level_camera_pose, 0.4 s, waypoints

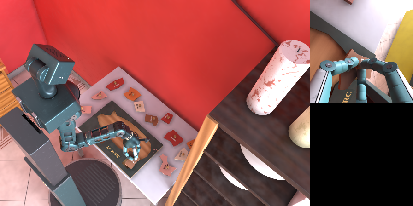R 9 1660 623, 18 81 -56, -64 -33 -69, 8, tips 0 -16 151, 6 4 148, -12 7 151. Base. Camera 1736, 7 86 51, 100 -8 0
R502915406518581444436467431008t500500500i500500500m500500500 B500500500

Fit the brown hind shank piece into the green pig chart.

R499919409510582443428466440000t499510495i499499499m509490493
